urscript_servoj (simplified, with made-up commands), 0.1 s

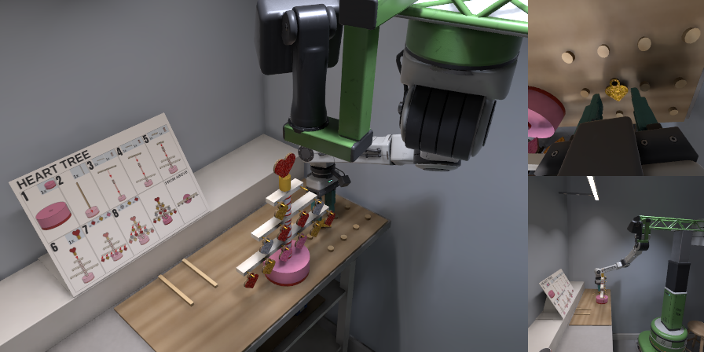R joints -98 -52 79 80 62 -82 13, 699 -312 58, -12 13 -98, -14 -98 -11, 49. Torso joints 603. Base. Camera 169 640 962, 50 -64 -58, -81 -59 -4
servoj([-1.7077, -0.9163, 1.3803, 1.4004, 1.0770, -1.4247, 0.2206])
rq_move(123)
set_torso([0.603])
set_base([0.000, 0.000, 0.0000])

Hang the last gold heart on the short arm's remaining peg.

servoj([-1.7176, -0.8968, 1.3690, 1.3615, 1.0640, -1.3932, 0.2068])
set_base([0.000, 0.000, -0.0001])
